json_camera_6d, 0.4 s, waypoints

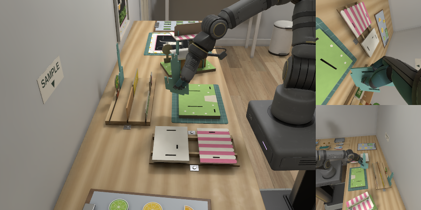R 72 -65 930, -36 49 79, -39 69 -61, 0, tips 13 32 104, 18 44 105, 3 45 105. Base. Camera 1385, -1 -84 -55
{"arm": {"position": [0.072, -0.065, 0.930], "rotation": [0.847, 0.529, 0.062, -0.388, 0.692, -0.608], "gripper": 0.000, "thumb": [0.013, 0.032, 0.104], "index": [0.018, 0.044, 0.105], "middle": [0.003, 0.045, 0.105]}, "base": [0.000, 0.000, 0.000]}

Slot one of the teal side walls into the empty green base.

{"arm": {"position": [0.136, -0.052, 0.950], "rotation": [0.899, 0.320, 0.299, -0.063, 0.770, -0.635], "gripper": 0.000, "thumb": [0.014, 0.042, 0.101], "index": [0.017, 0.037, 0.103], "middle": [0.003, 0.042, 0.104]}, "base": [0.000, 0.000, 0.000]}
